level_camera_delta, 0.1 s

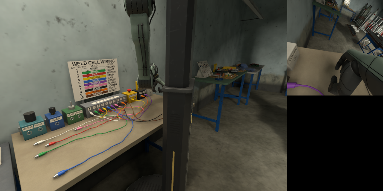R 120 376 1263, -22 97 7, 94 19 29, 13, tips 22 34 129, 24 79 131, 8 53 89, -13 48 79. Base. Camera 458, -1 30 95, 100 3 0

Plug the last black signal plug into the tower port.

R540501467501527494499t500500500i500500500m500499501r500500501 B500500500
